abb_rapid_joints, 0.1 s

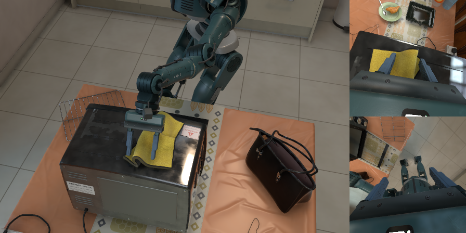R joints 154 0 -110 52 -28 115 -125, 352 2 1375, 0 0 -100, 0 -100 0, 110. L joints 85 37 -29 30 18 -75 26, 658 615 1087, 43 46 -78, 73 -68 0, 62. Torso joints 389. Camera 980 1274 2041, -37 -56 -74, -84 54 2
T_ROB_R: MoveAbsJ [153.5,0.1,-110.0,52.4,-27.6,115.0,-124.7], vmax, fine, tool0;
T_ROB_R: g_MoveTo 110.0;
T_ROB_L: MoveAbsJ [84.6,36.8,-28.8,29.7,17.6,-75.2,25.9], vmax, fine, tool0;
T_ROB_L: g_MoveTo 62.1;
Set_torso [389.4];

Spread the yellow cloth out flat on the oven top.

T_ROB_L: MoveAbsJ [78.2,39.5,-27.6,41.5,18.7,-79.1,29.0], vmax, fine, tool0;
T_ROB_L: g_MoveTo 83.8;
